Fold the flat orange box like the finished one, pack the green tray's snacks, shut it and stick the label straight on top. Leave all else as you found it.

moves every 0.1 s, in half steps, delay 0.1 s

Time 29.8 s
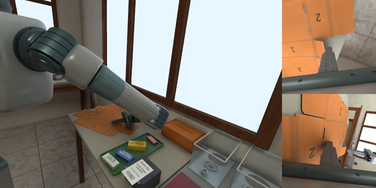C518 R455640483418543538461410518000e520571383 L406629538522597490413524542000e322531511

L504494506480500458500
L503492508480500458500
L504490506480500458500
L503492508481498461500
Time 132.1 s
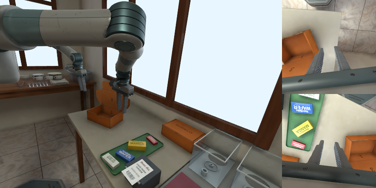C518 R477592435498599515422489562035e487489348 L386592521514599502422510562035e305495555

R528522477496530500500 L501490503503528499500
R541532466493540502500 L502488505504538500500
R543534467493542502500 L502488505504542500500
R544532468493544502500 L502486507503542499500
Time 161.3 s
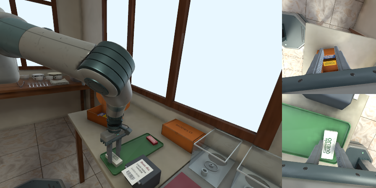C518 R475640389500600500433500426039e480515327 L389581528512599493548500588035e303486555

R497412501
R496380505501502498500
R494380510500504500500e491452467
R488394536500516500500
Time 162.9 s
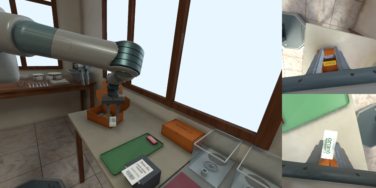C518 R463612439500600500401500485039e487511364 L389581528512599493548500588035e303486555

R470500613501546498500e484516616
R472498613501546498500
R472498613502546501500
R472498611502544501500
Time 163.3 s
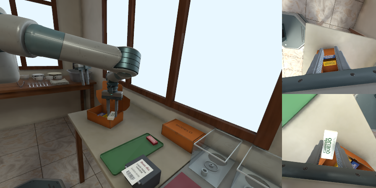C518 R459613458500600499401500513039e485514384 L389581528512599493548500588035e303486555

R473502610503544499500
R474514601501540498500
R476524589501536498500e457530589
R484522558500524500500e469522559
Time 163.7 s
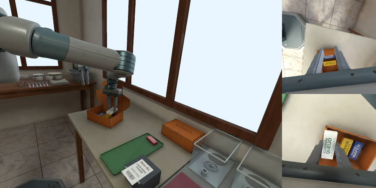C518 R454613478500600500408500539039e479518401 L389581528512599493548500588035e303486555

R491512529e483508532
hold
R501498498503500499500
hold
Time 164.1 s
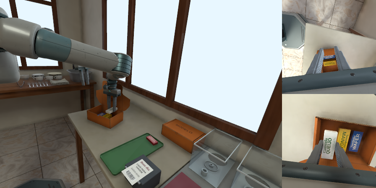C518 R452617486500600499412500548039e476521409 L389581529512599493548500588035e303486555

hold
R499538497500500500500
R499576497
R500600496
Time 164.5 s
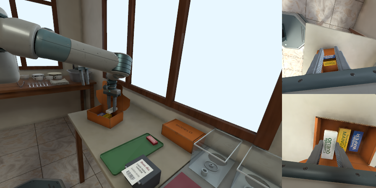C518 R453618486500600500412500548039e476521409 L389581528512599493548500588035e303486555

R501596498
R501578498
R499560497e480536512
R499534497
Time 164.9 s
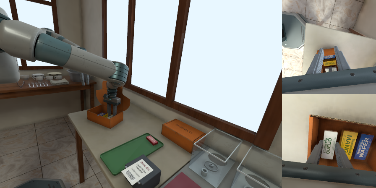C518 R453635486500600499412500548039e471532410 L389581529512599493548500588035e303486555

R499516497
hold
hold
hold
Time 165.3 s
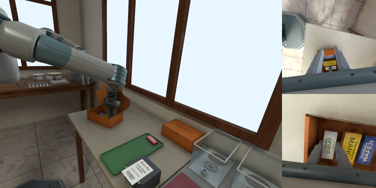C518 R452640486500600500412500548039e470534411 L389581528512599493548500588035e303486555

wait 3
R501496496
hold
hold
R499498497
hold
hold
R499498497500500500510
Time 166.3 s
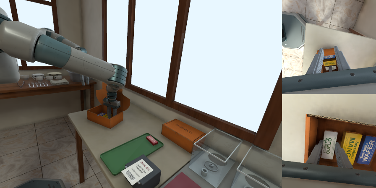C518 R453639486500600500412500548039e470534411 L389581528512599493548500588035e303486555

R499498497500500500509
hold
hold
R501474498
R501436498
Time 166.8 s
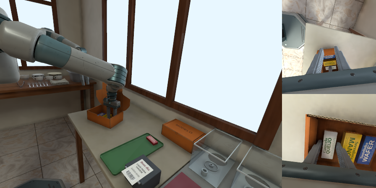C518 R453639485500600500412500548048e471534411 L389581528512599493548500588035e303486555

R501398498
R499382497e526432493
R511388489500496500500e527432485
R533408474500486500500e530438473
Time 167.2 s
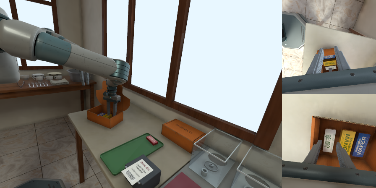C518 R453626486500600500412500548048e474526409 L389581528512599493548500588035e303486555

R560438455499476502500
R583466440499466502500
R595486431499462502500
R598496428500460500500
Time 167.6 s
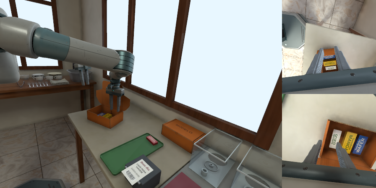C518 R461613480500600500407500537048e480517401 L388581529513599493548501588035e303486555

R598500428500460500500
R598500428500460500500e519488434
R598498428498458499500e515486437
R600498429499458497500e513484443
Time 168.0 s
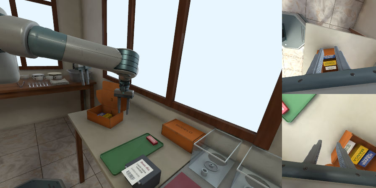C518 R481613466499600500401499511048e485514384 L389581528512599493548500588035e303486555

R598498428501458498500
R600498429500460500500
R598498428500460500500
R598498428500460500500
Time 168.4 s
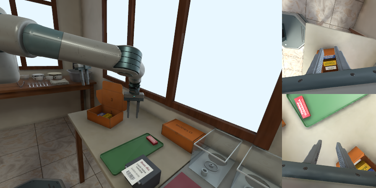C518 R496613455500600500401500488048e487513376 L389581528512599493548500588035e303486555

R598498428501458498500
R597496430501458498500e503498471
R598498428501460498500e502498477
R597498430499460497500
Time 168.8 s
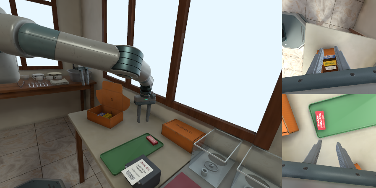C518 R513613443499600500407499464048e487513367 L389581528512599493548500588035e303486555

R580498441499466497500
R548496465
hold
R501496496500498500500
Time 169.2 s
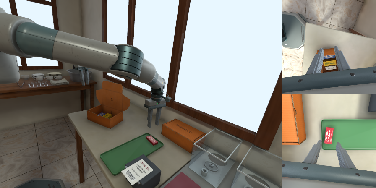C518 R528613432500600500416500446048e487513364 L389581528512599493548500588035e303486555

hold
hold
hold
R497538501
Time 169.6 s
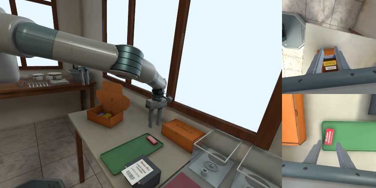C518 R528613432500600500416500445048e487513364 L389581528512599493548500588035e303486555

R497578501
R497610501
R499610504e481566549
R497592501e483556545
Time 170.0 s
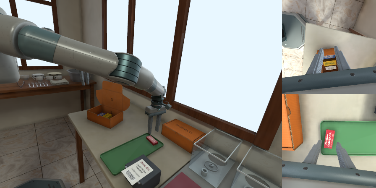C518 R528626432499600500416499446048e486520368 L389581528512599493548500588035e303486555

R496568499e485542533
R488538493
R483518489
R483510489
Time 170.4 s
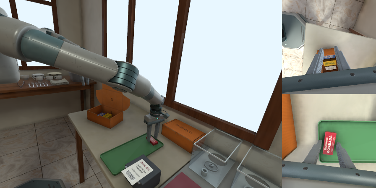C518 R527638432500600500416499446048e484527372 L389581528512599493548500588035e303486555

R488510491
R493510495
hold
hold
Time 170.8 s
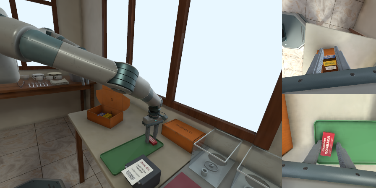C518 R526640431500600500416500445048e484528371 L389581528512599493548500588035e303486555

hold
R498496499
R498496499500500500484
hold
hold
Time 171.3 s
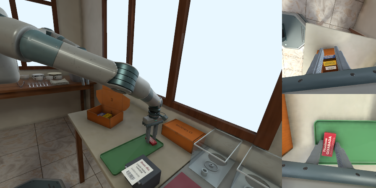C518 R526640431500600500416500446035e484528371 L389581528512599493548500588035e303486555

hold
hold
R498496499501500498496
hold
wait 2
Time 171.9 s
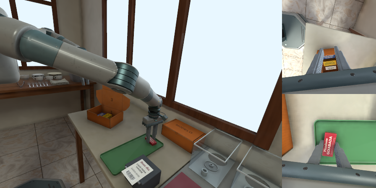C518 R526640431500600500416500446035e484528371 L389581528512599493548500588035e303486555

R498454499
R496412499
R495378502500502500500e518432469
R485376505499506502500e516432476
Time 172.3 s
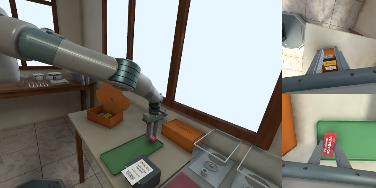C518 R526629431501600500416501446035e486521366 L389581528512599493548500588035e303486555

R466392521499518502500e512442492
R444416539499530502500
R428448554499538502500
R422472558500544500500
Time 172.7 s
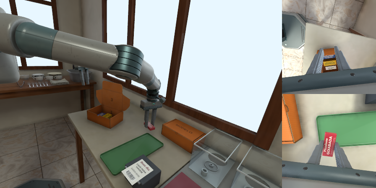C518 R520614435500600500410500456035e487513363 L389581528512599493548500588035e303486555

R417490560500546500500
R417496560500546500500e498502549
R415498560499546502500e497500552
R417496560500546500500
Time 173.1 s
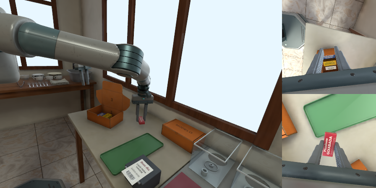C518 R506612446500600500402500482035e487512368 L389581528512599493548500588035e303486555

R417496560500546500500
R415498560500544500500
R410500562501544503500
R404500566502542501500
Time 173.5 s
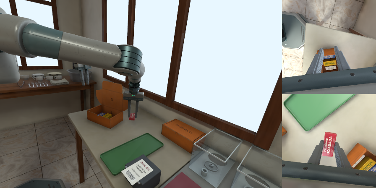C518 R492612457500600499400501509035e487513377 L389581528512599493548500588035e303486555

R401498569502538501500e484510575
R396498570500530500500
R394500569500524500500
R393500568500518500500
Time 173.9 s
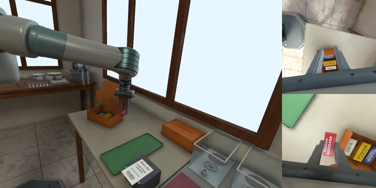C518 R475612469500600500405500531035e484514388 L389581528512599493548500588035e303486555

R393500568502516501500e469518582
R395500567502516501500e465514587
R395502567502516501500e460516588
R396504565500514500500e456518588
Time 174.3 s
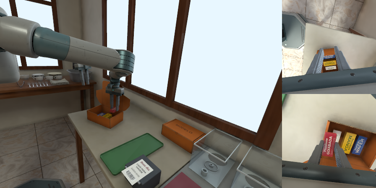C518 R457613482500600500408500540035e479517402 L389581528512599493548500588035e303486555

R402516561500512500500e451528582
R413526553500510500500e452528574
R443524532502508501500
R473512515
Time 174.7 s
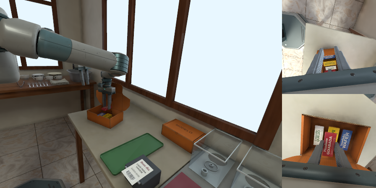C518 R440616493500600499412501547035e472521417 L389581529512599493548500588035e303486555

hold
hold
hold
R502526494
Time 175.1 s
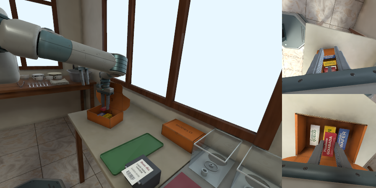C518 R439617494500600500412500548035e470522419 L389581528512599493548500588035e303486555

R502554494
R502566494
R501558496
R501546496
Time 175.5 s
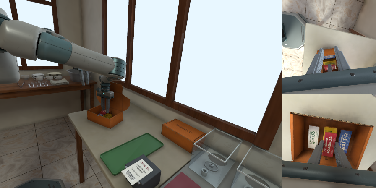C518 R439626493500600500412500548035e469527419 L389581529512599493548500588035e303486555

R500538496500500500500
R501524496
hold
R499502497
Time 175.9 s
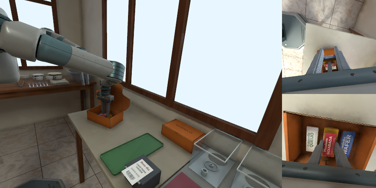C518 R439632493500600500412500548035e467531419 L389581528512599493548500588035e303486555

hold
hold
R499498497500500500510 L521492461
R499490497500500500509 L543488427
R501460498e507474505 L566486405e601490487
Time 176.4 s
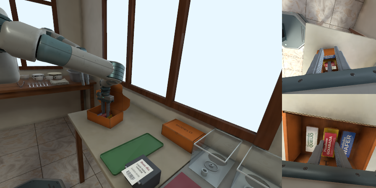C518 R439632493500600500412500548040e467532419 L389580527513599493548500588035e304486555

R501424496 L577488416e608490481
R501400498 L583494468
R501394496500498500500 L582502525
R515410489500486500500 L577508572
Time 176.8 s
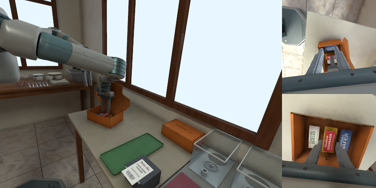C518 R439620493500600500412500548044e470522419 L404579515512599493548500588035e323485552

R528430478502472501500 L567508588
R540446468502462501500 L543506566
R543450465504458501500 L522502532
R544450463504456501500
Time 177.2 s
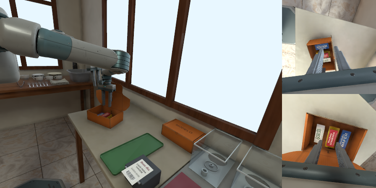C518 R443609491500600501407499536044e474517414 L414580527512599492548501588035e327488551

R544450463504456501500e529462451
R543450465504458501500 Le505494498
R543450465504458501500
R545450466504458501500
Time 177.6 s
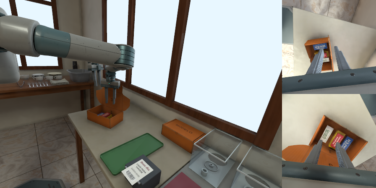C518 R451600484498600504401498510044e480510405 L415580528512599493548501588035e327488551

R545450466504458501500
R543452465504458501500
R543452465504456501500
R543452465504456501500
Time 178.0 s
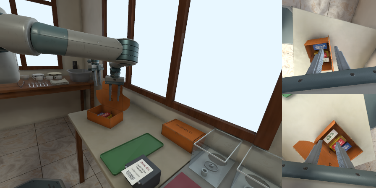C518 R459592479496600506401497485044e484505395 L415580528512599493548500588035e327487551

R543452467504456501500
R542454473504458501500
R539458481504458501500
R538468495502458501500e501482496
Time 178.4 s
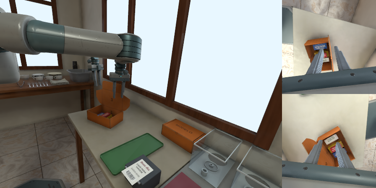C518 R467584473494600507409497459044e486501386 L415580528512599493548500588035e327487551

R536474512504458501500
R533484532504456500500
R532492546504456500500
R527500559504458500500
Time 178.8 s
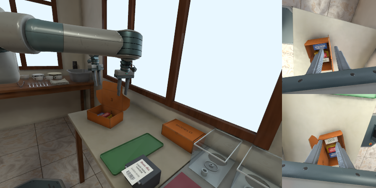C518 R473579474491599507422497437044e486499386 L415580528512599493548500588035e327487551

R526504566504458500500
R527506570504458500500
R526506568504460500500
R516502547504472501500
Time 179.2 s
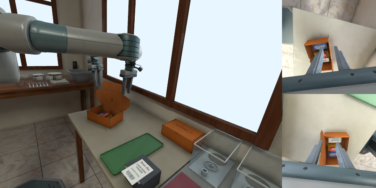C518 R479580485489599506441498419044e483501396 L415580528512599493548500588035e327487551

hold
hold
hold
R499498497501500498500
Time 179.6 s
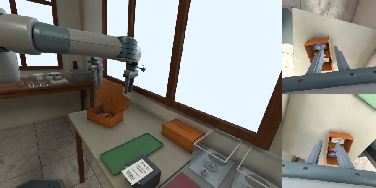C518 R481580492487599506452499412044e481503403 L415581528512599493548500588035e327487551

R498502499501498498491 L499504497
R497524503500490500500 L503536497
R493548506500484500500e488524525 L508570495499502502500
R492564505498484499500 L510592491
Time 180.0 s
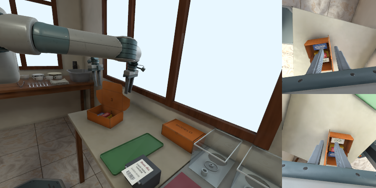C518 R481581492487599506453500412035e481503403 L415582528513599493548500588035e328488551

R492566503 L512588492
R493560502 L505558493
R492554499 L501526496
R492536499
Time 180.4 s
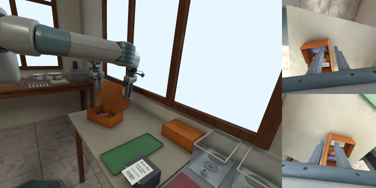C518 R480593493487599504459499409035e479509406 L417597527511599492549502587035e332497549

R494518498
hold
hold
hold
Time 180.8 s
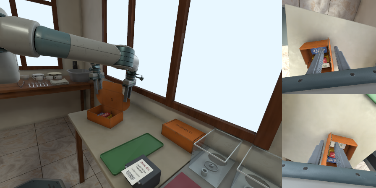C518 R479598493487599504460499409035e479512407 L417598527512599492549501587035e332498549

R496496494500516500465 L498498493500484500465
R493496491500532500500 L495498490500470500500
R492496486500544500500 L494498487500458500500e504492500
R490496486500546500500 L493496485500456500500
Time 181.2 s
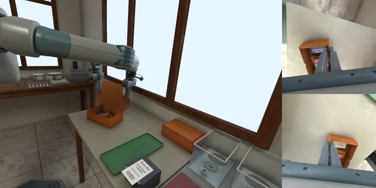C518 R479598492488599505452499412002e479512405 L417598526512599493542501591002e332498549

R490496488500546500500e506494483 L493496485500456500500
R490498488500546500500e506494485 L495496485500456500500
R487498489500548500500e505496487 L497498486500454500500
R487498489500548500500e504498489 L497498486500454500500
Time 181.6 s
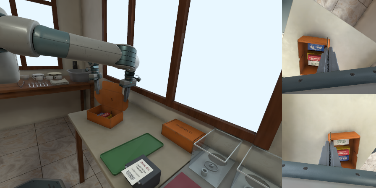C518 R478598491490599509430499428002e481510401 L416598524513599497517501598002e333496549

R486498491500548500500 L499498487500454500500
R486496491500548500500 L499496485500456500500
R486498492500548500500 L499498485500456500500
R486498492500548500500 L499498485500454500500
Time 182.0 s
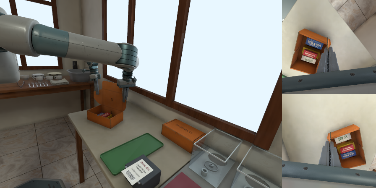C518 R476598489493599512413500451002e482510398 L416598522514599501490500599002e334495549

R486498492500548500500 L501498485498454499500
R485498494499548502500 L503498486497454501500
R485498494500546500500e499500504 L503498486499456502500e523502491
R484498496500546500500e498496512 L503498486500456500500e524500492
